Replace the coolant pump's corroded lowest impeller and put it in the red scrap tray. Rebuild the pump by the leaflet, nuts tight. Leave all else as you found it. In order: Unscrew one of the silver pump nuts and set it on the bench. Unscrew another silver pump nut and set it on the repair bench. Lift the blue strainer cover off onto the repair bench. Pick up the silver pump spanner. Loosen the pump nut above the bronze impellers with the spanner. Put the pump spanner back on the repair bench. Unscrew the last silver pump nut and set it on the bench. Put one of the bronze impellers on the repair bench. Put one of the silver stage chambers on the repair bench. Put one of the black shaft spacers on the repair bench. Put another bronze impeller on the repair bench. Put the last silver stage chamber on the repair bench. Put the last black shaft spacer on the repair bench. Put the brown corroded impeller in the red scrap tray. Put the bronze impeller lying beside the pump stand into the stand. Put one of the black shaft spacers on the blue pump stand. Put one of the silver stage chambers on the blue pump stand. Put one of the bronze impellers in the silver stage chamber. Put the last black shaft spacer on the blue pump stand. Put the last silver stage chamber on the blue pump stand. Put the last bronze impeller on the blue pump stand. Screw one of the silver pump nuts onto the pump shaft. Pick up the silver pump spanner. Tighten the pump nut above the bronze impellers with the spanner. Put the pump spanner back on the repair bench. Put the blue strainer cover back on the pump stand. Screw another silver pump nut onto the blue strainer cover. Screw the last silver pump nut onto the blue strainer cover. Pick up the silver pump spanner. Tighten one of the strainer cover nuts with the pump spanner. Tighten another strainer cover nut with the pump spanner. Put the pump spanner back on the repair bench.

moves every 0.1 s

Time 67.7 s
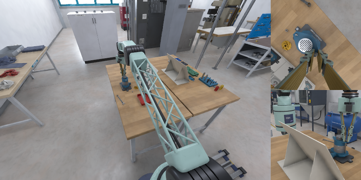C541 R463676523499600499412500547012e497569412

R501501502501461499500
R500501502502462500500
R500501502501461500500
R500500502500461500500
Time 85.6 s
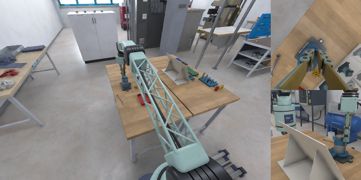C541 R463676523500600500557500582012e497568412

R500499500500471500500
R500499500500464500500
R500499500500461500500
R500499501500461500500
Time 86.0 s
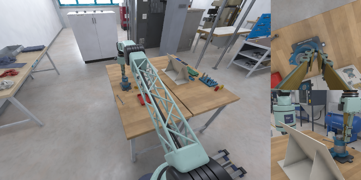C541 R463676523500600500506500600012e497568412

R500499501500461500500
R500499501500461500500
R500500500500461500500
R500500500501460501500
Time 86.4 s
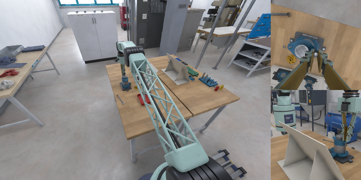C541 R463676523501600499449501586012e496570412

R500500501501460501500
R500500501500461501500
R500500501500462500500
R500500501500461500500
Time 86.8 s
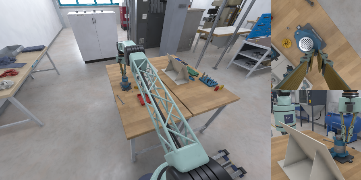C541 R463675523500600500409500541012e497568412

R500500501500461500500
R500500501500461500500
R500500501501461500500
R500500501501461500500
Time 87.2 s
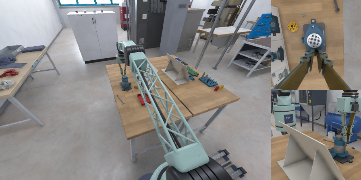C541 R463675523500600500402500482012e497568412

R500500501500461500500
R499500501500461500500
R499500501500461500500
R499500501500461500500
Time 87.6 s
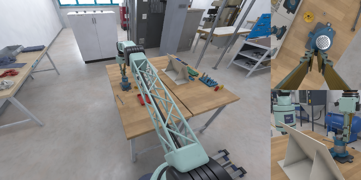C541 R463675523500600499429500429012e497569412

R500500501500462500500
R499500501501462501500
R499500501501461501500
R499500501500461500500
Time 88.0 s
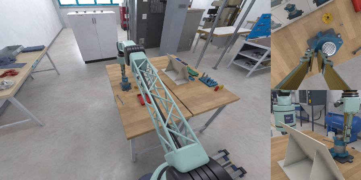C541 R463675523500600500482500402012e497568412

R499500501500461499500
R499500501500461500500
R499500500501461501500
R499500500501461501500
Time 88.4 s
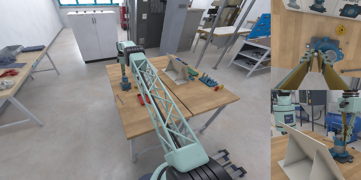C541 R463675523500600500540500409012e497569412

R499500500500461501500
R499500500500461500500
R500500500500461500500
R500500500500460500500
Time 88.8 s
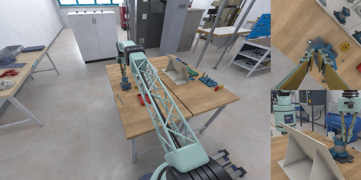C541 R463675523501600500586500448012e497568412

R500500500499464500500
R499500500500473501500
R499500500500483501500
R500500500500493500500
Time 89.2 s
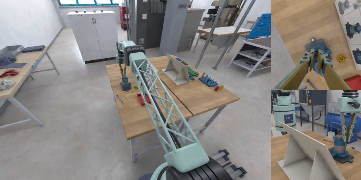C541 R463675523500600500598500482012e497569412

R500500500500499500510
R500500500500500500505
hold
hold
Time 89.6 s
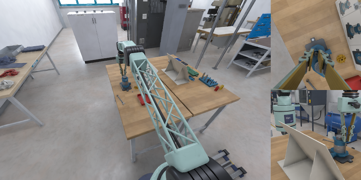C541 R463675523500600500598500482018e497569412

hold
hold
hold
hold
R500491500
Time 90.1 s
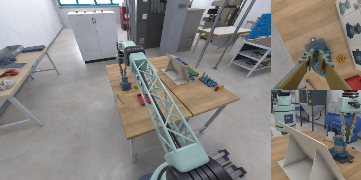C541 R463675523500600500598500482018e497569412

R500484500500501500500
R500485500500505500500
R500494500500510500500
R500499500500521500500
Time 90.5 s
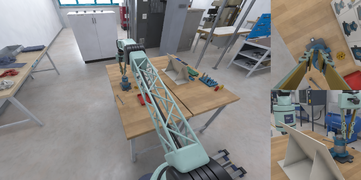C541 R463670523500600500595500470018e497566411

R500499500500532500500
R500499500500537500500
R500501500500539500500
R500499500500540500500
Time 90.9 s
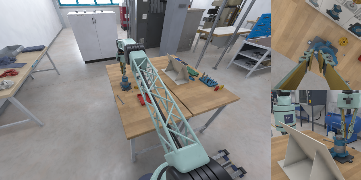C541 R463670523500600500564500423018e497566411

R500500500500540500500
R500501500500540500500
R500500500500540500500
R500500500500539500500
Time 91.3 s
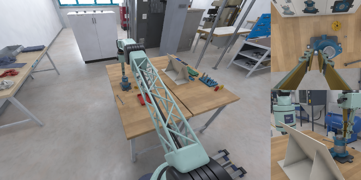C541 R463670523500600500507500400018e497566411

R500500500500539500500
R500499500500540500500
R499500500500540500500
R500501500500540500500
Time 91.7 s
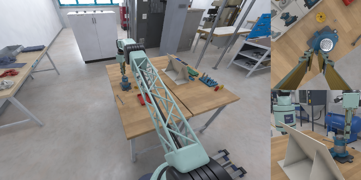C541 R463670523500600500448500415018e497566411

R500500500500540500500
R500500500500540500500
R500500500500539500500
R500500500500539500500
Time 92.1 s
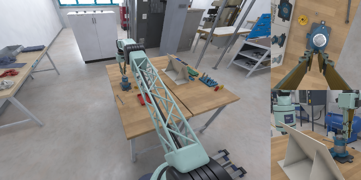C541 R463670523500600500408500460018e497566411

R500500500500540500500
R500500500500540500500
R500500500500540500500
R500500500500540500500
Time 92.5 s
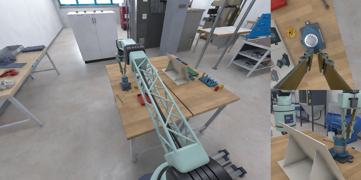C541 R463670523500600500402500521018e497566411

R500500500500539500500
R500500500500540500500
R500500500500540500500
R500500499500540501500
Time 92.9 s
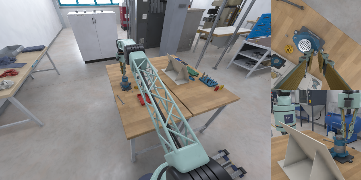C541 R463670523500600500433500574018e497567411

R500500499500540501500
R500499500500540500500
R500500501500539500500
R500501500500539500500
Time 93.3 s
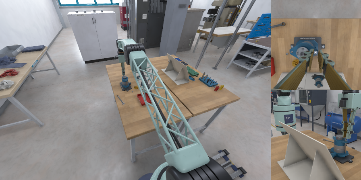C541 R463670523500600500488500599018e497566411

R500500500500540500500
R500500500500540500500
R500500500500538500500
R500499500500535500500
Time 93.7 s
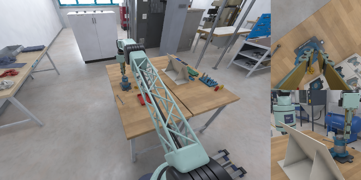C541 R463670523500600500546500589018e497566411

R500501500500527500500
R500504500500517500500
R500508500500508500500
R500513500
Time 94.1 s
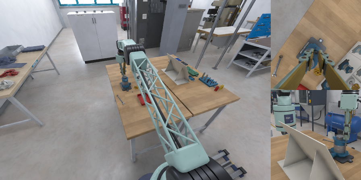C541 R463673523500600500565500576018e497567412

R500513500
R500507501500500500491
hold
hold
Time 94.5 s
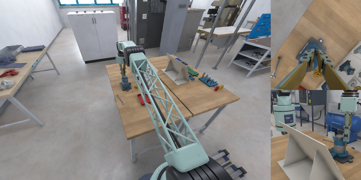C541 R463675523500600499565500576013e497570412

R500500500
hold
R500500500500500500496
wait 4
R500500500500491500500
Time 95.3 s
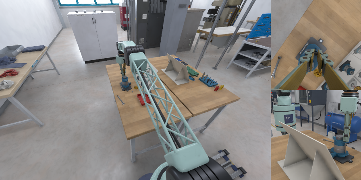C541 R463675523500600500565500576012e497569412

R500500500500480500500
R500500500500471500500
R500500500500464500500
R500500500500461500500
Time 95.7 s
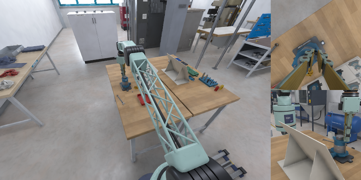C541 R463675523500600500528500596012e497569412

R500500500500460500500
R500500500500460500500
R500500500500460500500
R500500501500460500500
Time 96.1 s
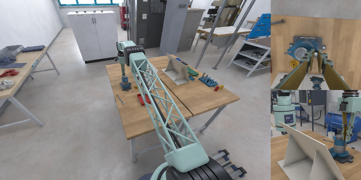C541 R463675523500600500475500597012e497569412

R500500501501459500500
R500500501501459501500
R500500501500459500500
R500500501500460500500
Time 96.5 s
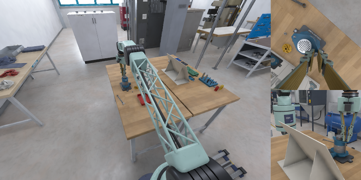C541 R463675523500600500418500557012e497569412

R500500501500460500500
R500500501501459500500
R500500501500459500500
R500500501500460500500
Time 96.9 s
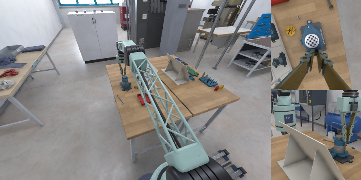C541 R463675523500600500400500498012e497569412

R500500501500460500500
R500500501501460500500
R500500501501460500500
R499500501500460500500
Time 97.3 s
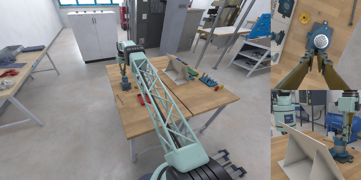C541 R463675523500600500420500440012e497568412

R499500501500459500500
R499500501500459500500
R500500501501460501500
R500500501500460501500
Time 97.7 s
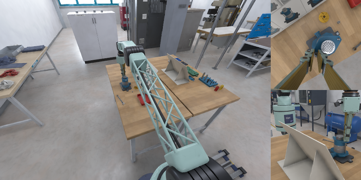C541 R463675523500600500471500404012e497569412

R500500501500460500500
R499500501500460500500
R499500500501460500500
R499500500501460500500
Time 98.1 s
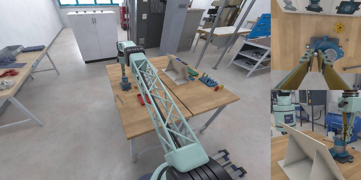C541 R463675523500600500532500405012e497569412

R499500500500468500500
R500500500500478501500
R500500500500489501500
hold
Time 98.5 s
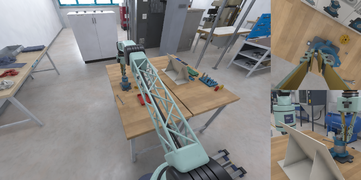C541 R463675523500600500564500423012e497568412

hold
R500500500500500500500
hold
R500493500
